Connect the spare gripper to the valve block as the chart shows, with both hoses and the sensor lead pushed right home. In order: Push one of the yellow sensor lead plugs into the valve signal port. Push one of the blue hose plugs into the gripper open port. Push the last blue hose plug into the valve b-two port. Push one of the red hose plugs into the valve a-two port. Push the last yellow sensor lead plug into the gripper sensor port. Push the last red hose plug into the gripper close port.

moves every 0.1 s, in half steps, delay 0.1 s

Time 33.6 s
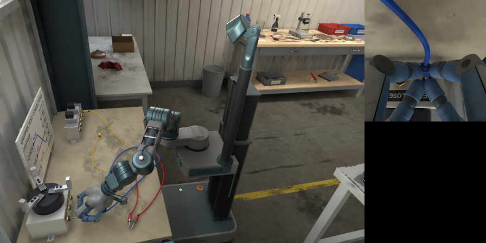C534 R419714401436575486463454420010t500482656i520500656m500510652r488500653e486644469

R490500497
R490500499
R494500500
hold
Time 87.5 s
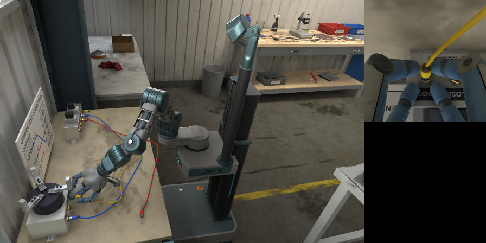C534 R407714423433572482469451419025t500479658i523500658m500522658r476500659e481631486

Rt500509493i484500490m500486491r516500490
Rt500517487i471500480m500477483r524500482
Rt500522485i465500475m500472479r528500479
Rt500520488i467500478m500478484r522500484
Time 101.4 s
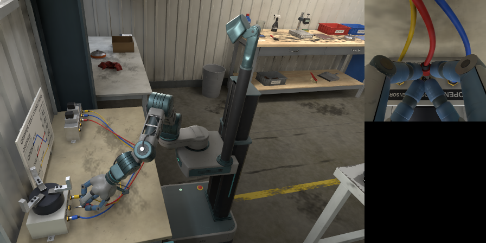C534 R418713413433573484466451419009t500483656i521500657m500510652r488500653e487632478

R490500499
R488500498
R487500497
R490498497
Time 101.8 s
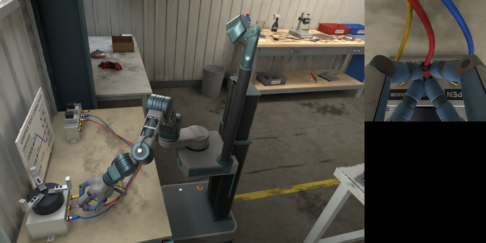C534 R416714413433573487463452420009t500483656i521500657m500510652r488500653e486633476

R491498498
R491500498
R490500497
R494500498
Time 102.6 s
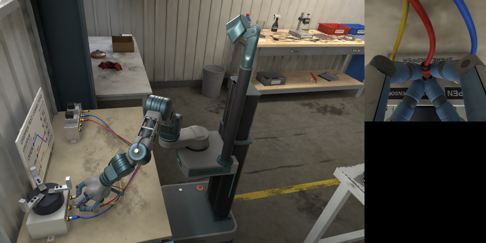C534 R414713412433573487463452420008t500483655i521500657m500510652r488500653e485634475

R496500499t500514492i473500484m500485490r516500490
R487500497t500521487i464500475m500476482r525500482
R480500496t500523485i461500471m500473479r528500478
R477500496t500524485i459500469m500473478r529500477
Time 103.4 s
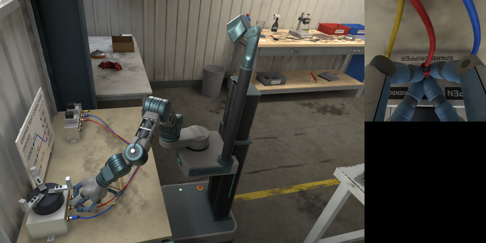C534 R411714411434574487463453420002t500486653i520500656m500507651r490500652e483635474

R462500492
R471500494
hold
R478498495
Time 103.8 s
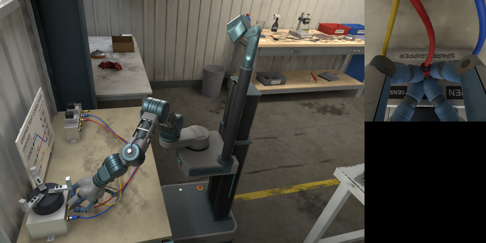C534 R408714411434574487463454419002t500486653i520500656m500507651r490500652e482636473

R483498496
R486498498
R488498498
hold
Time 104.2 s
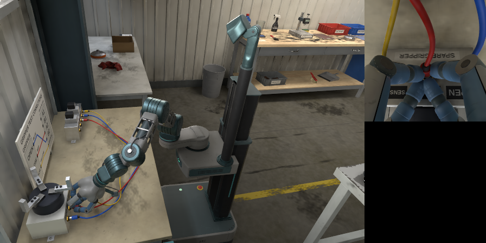C534 R409714411434574487463453420002t500486653i520500657m500507651r490500652e482636473

hold
R493498499
R499498502
R502498501
R503498503
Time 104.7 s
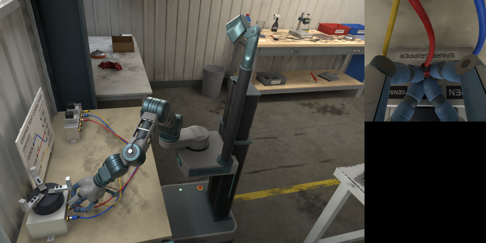C534 R409714411433574487463453420002t500486653i520500657m500507651r490500652e482636473

hold
hold
Rt500516490i467500478m500479484r522500483
Rt500506497i488500494m500493495r508500495
Rt500499500i501500500m500501500r499500500
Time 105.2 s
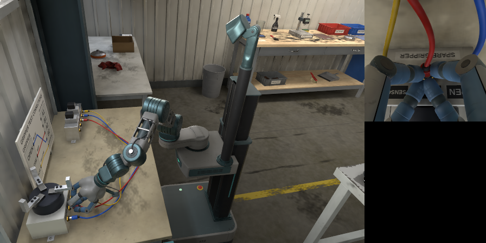C534 R409713411433573487463452420002t500486653i520500657m500507651r490500652e483635474

R504500501t500497500i503500500m500503500r497500500
Rt500495500i504500499m500504500r496500500
Rt500485502i510500499m500516503r486500502
Rt500481504i512500500m500518505r484500504
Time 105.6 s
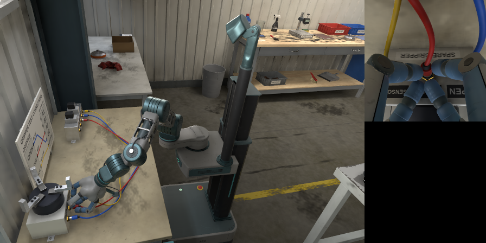C534 R409713411433573487463452420011t500482653i525500657m500512652r485500653e483635474

R500500500t500482504i508500501m500517505r485500504
Rt500495502i502500501m500511503
Rt500501500r495500501
Rt500504500m500508502r495500501
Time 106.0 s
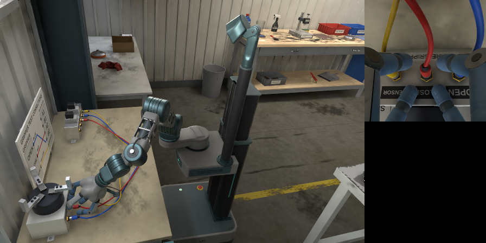C534 R410713411433573487464452420044t500464658i534500658m500527656r471500656e483635474

Rt500502500m500509502
Rm500510503r495500502
Rm500510503r495500502
R497496500m500511503
R497494500m500511503r495500502
R499490502m500511503
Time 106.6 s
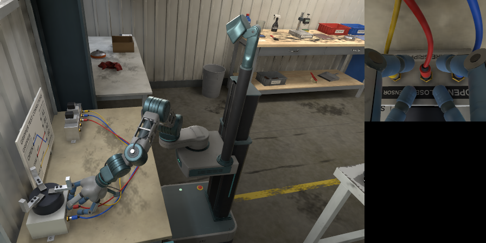C534 R410713411433573487463452420043t500467657i533500658m500530656r468500657e483635474

R507480504m500511503e504496514
R516466506m500511503
R529452509r501500499
R545440512m500502500r502500499
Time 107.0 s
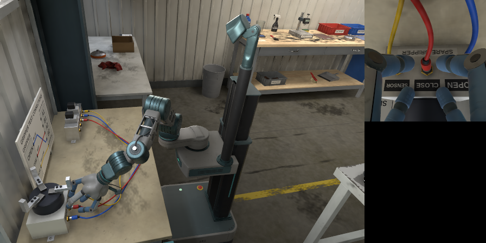C534 R412709412433573487464452420052t500467657i533500658m500538659r464500659e484634476

R559428514m500494499
R571420518m500492498
R580420520r501500500
R585424520
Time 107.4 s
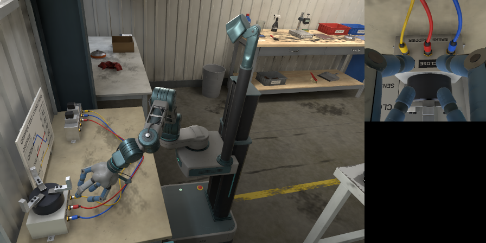C534 R423695415433573486464452420051t500467657i533500658m500537659r466500658e491626483

R580436520
R571448518
R556460514
R541472511
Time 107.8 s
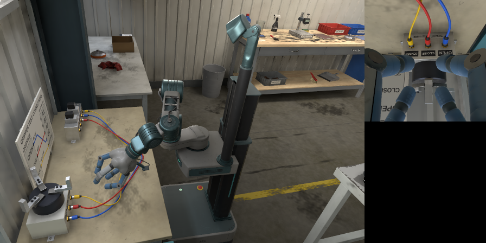C534 R440681419433573486464451420047t500467657i533500658m500533658r467500658e499621490

R522486505
hold
hold
R499500502
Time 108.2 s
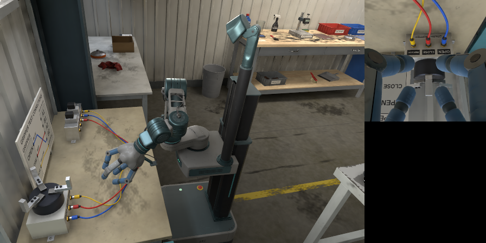C534 R446677421433573486464452420047t500467657i533500658m500533658r467500658e501620491

hold
hold
hold
hold
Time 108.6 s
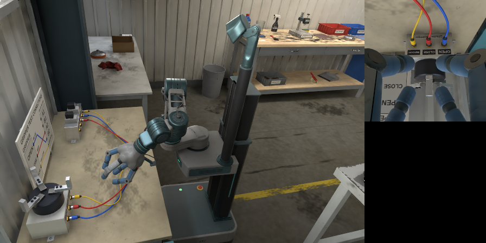C534 R446677421433573487463452420047t500467657i533500658m500533658r467500658e501620491

hold
hold
hold
hold
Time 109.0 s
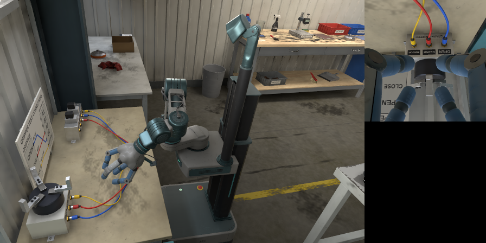C534 R446677421433573487463452420047t500467657i533500658m500533658r467500658e501620491

done
